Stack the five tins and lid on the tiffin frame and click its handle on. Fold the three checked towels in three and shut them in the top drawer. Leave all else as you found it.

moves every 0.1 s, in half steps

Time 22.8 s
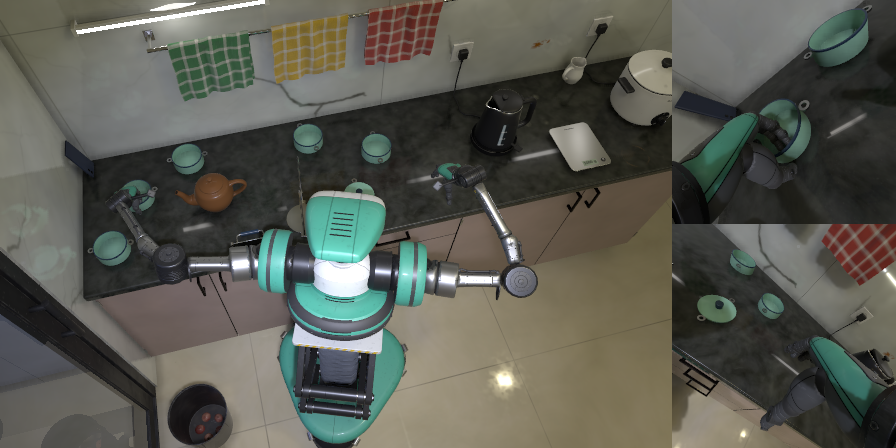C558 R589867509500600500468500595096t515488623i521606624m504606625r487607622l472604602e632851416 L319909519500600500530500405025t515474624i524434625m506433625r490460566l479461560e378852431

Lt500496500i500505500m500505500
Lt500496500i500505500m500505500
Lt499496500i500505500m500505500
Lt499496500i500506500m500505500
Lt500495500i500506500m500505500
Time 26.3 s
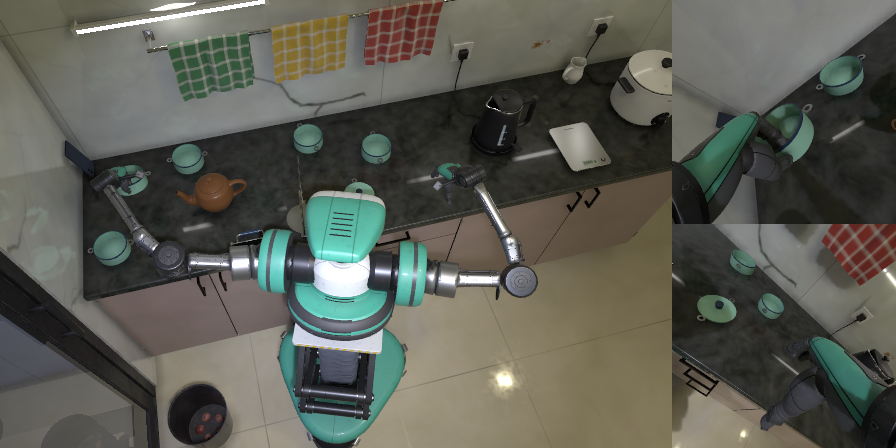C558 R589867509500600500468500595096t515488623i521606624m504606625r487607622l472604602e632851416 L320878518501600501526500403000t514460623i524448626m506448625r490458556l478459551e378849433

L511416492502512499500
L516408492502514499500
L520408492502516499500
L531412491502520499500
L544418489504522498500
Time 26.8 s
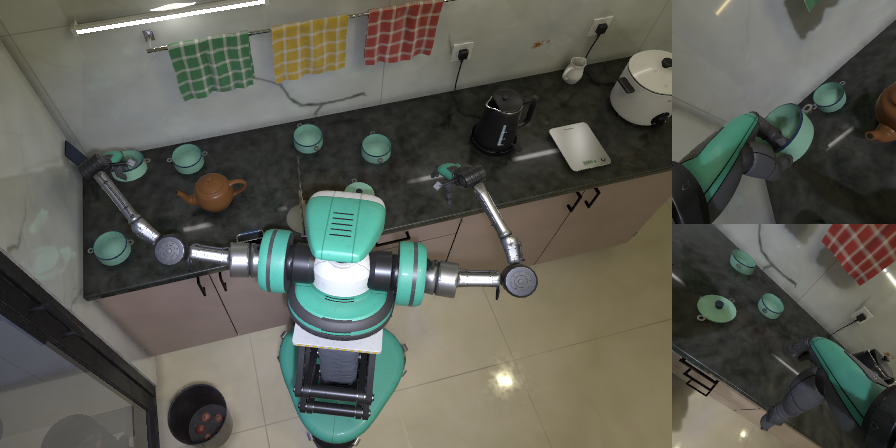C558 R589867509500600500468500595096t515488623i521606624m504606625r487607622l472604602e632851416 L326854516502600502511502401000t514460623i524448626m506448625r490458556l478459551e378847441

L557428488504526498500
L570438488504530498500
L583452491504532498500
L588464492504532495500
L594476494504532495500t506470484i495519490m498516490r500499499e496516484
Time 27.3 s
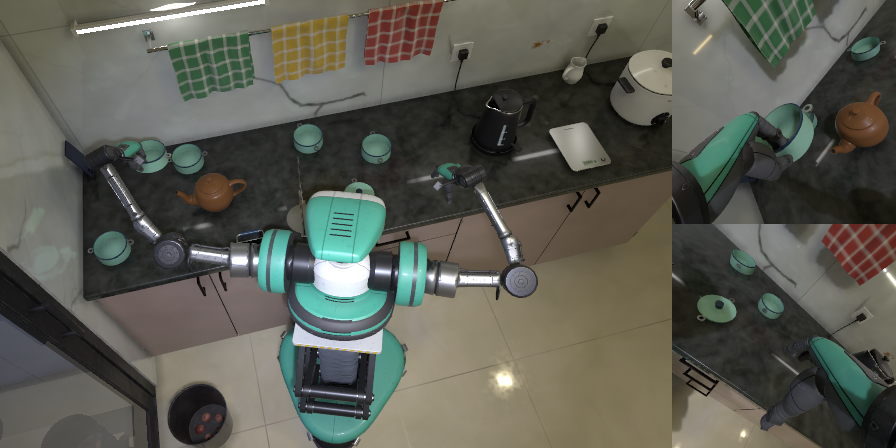C558 R589867509500600500468500595096t515488623i521606624m504606625r487607622l472604602e632851416 L346841513504600504483505402000t514460623i524448626m506448625r490458556l478459551e378847440

L594482494504532495500e498512479
L596484493504532495500
L596484493504534495500
L597484495504534495500
L597484495504532495500
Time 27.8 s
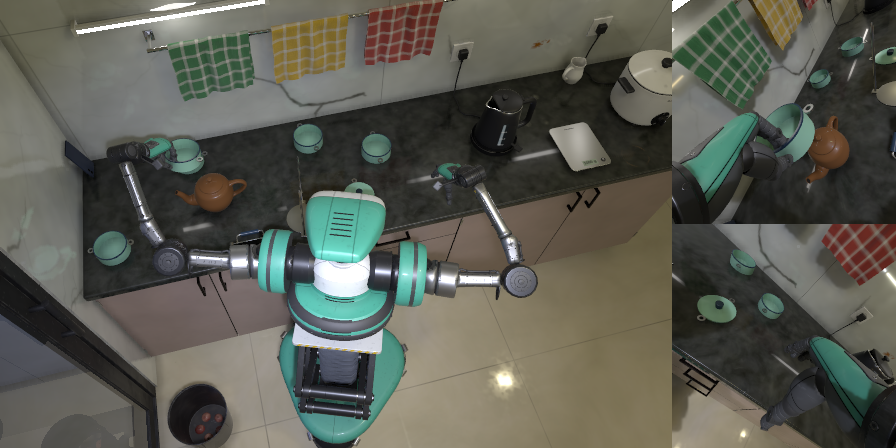C558 R589867509500600500468500595096t515488623i521606624m504606625r487607622l472604602e632851416 L372837512508599506455509411000t515460623i524449625m508448625r490457556l478458551e378849435

L597482495504532495500
L594482494504532495500
L595484496503534494500
L597484495503534494500
L597484495504532495500
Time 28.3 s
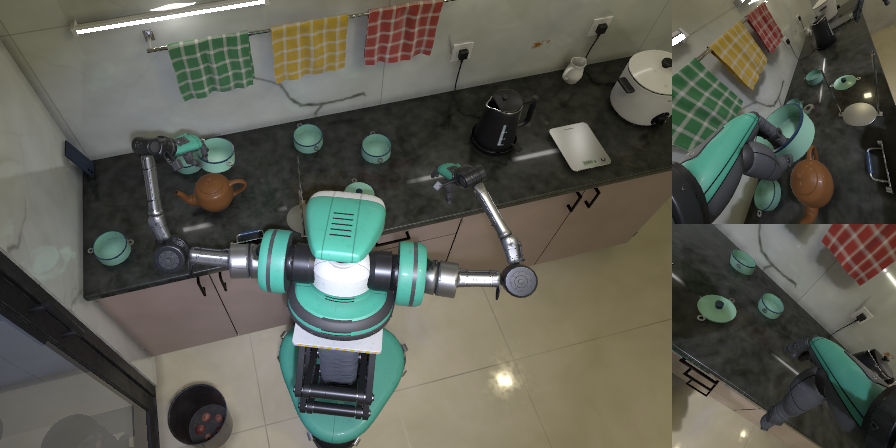C558 R589867509500600500468500595096t515488623i521606624m504606625r487607622l472604602e632851416 L397832511513599507431513429000t515460623i524449625m508448625r490457556l478458551e377851439

L597482495504532495500
L597482497503534494500
L596482498503534494500
L595484496504532495500
L594484494504532495500t506470485i495518491m497517489e519514580
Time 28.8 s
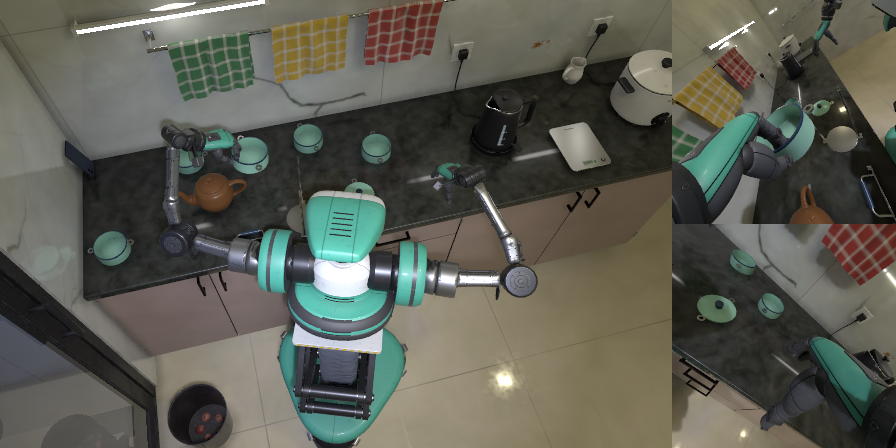C558 R589867509500600500468500595096t515488623i521606624m504606625r487607622l472604602e632851416 L423828510517598506414518453000t515460623i524449625m508448625r490457556l478458551e379856456

L594482494503532496500e526508581
L594482494503532496500
L595482496504532495500
L593488497504532495500m499516490
L584512497503530496500
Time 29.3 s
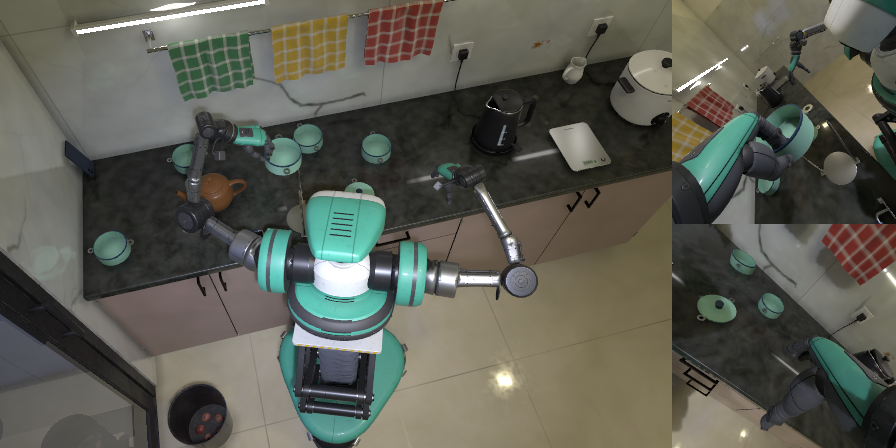C558 R589867509500600500468500595096t515488623i521606624m504606625r487607622l472604602e632851416 L448825508521598503404521481000t515460623i524448626m506448625r490457556l478458551e388857477

L570538495503524496500
L541558497503514496500e484532479
L515564499501506497500e472526456
L500560500
L498546501
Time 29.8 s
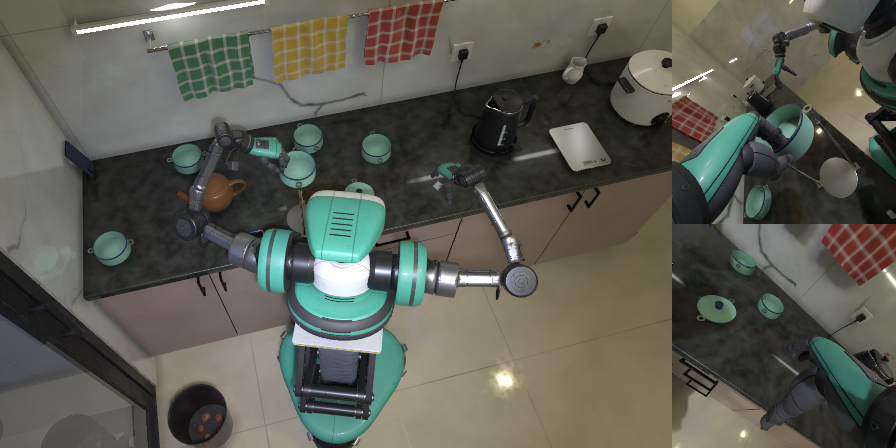C558 R589867509500600500468500595096t515488623i521606624m504606625r487607622l472604602e632850416 L456840508522597502403522490000t515460623i524448626m506448625r490457556l478458551e386863473

L500534500
L501520502
L500508500
hold
hold
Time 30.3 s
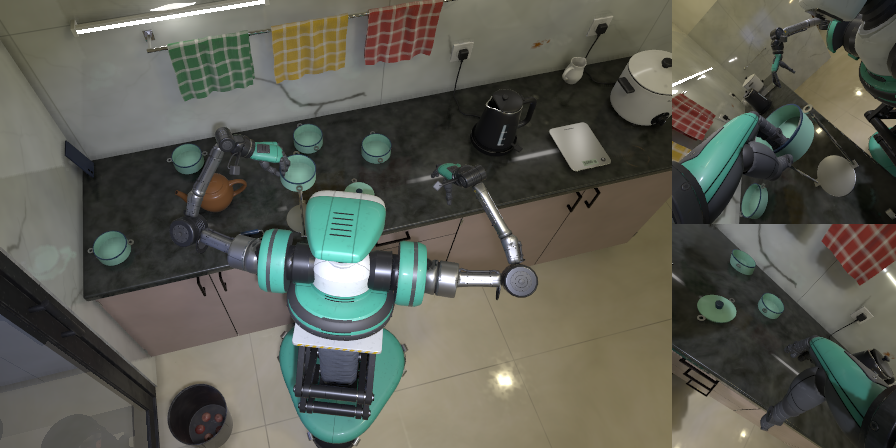C558 R589867509500600500468500595096t515488623i521606624m504606625r487607622l472604602e632850416 L456844508522597502403523490000t515460623i524448626m506448625r490457556l478458551e383864468

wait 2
L500500500
L499502503497502499500
L499506503
L501510502497504499500
L500510500
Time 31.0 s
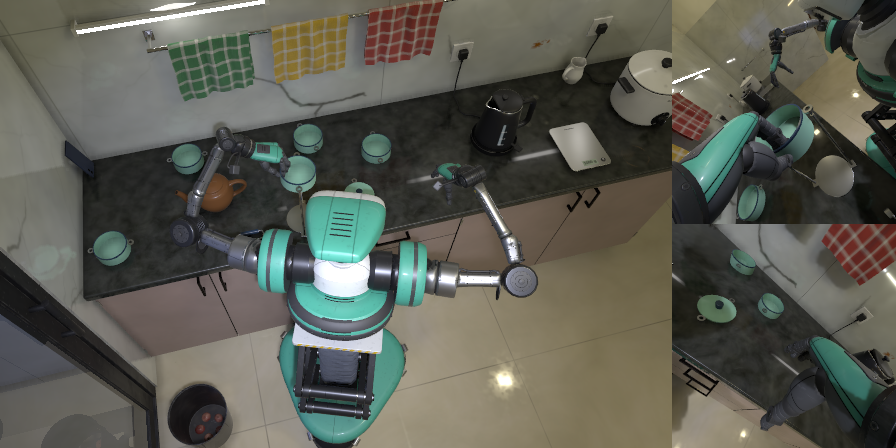C558 R589867509500600500468500595096t515488623i521606624m504606625r487607622l472604602e632850416 L456846508523597500403523492000t515460623i524448626m506448625r490457556l478458551e383865468

L500510500
L500508500
L500506500
L500504500
hold
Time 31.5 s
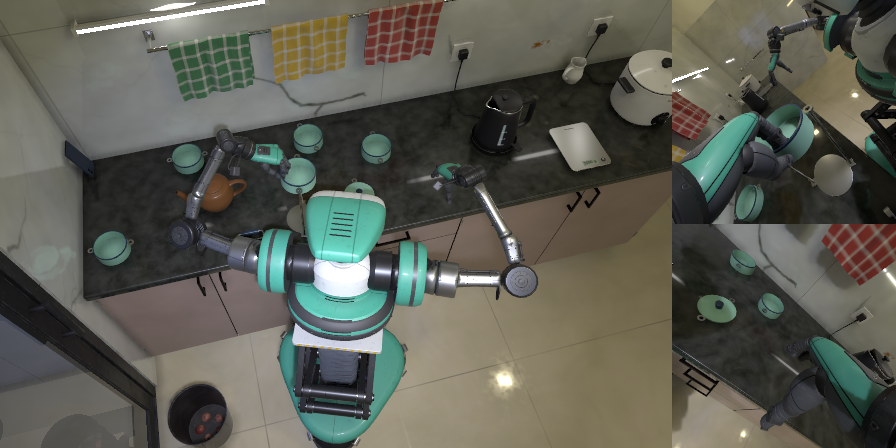C558 R589867509500600500468500595096t515488623i521606624m504606625r487607622l472604602e632850416 L456848509523597500403523492000t515460623i524448626m506448625r490457556l478458551e382865466

hold
hold
L501502497
L501508497t505471486i495519491m499517490
L500510500
L500510500
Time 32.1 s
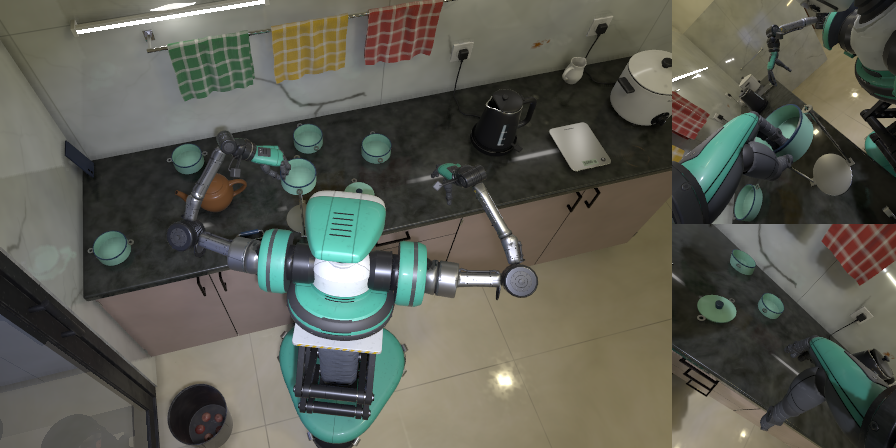C558 R589867509500600500468500595096t515488623i521606624m504606625r487607622l472604602e632850416 L456850508523597500403523492000t514460623i523448626m505448625r490457556l478458551e381864464

L500510500e492490480
L499510498
L499508498
hold
hold
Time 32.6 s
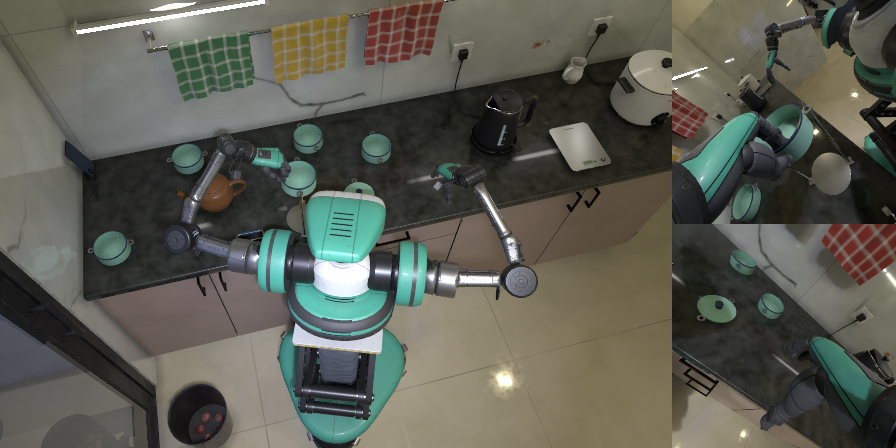C558 R589867509500600500468500595096t515488623i521606624m504606625r487607622l472604602e632851416 L456852508523597500403523492000t514461623i523448626m505448625r490457556l478458551e380862459

hold
L500504500
L500512500
L502520499
L502528499e488448446
L500538500e493444438
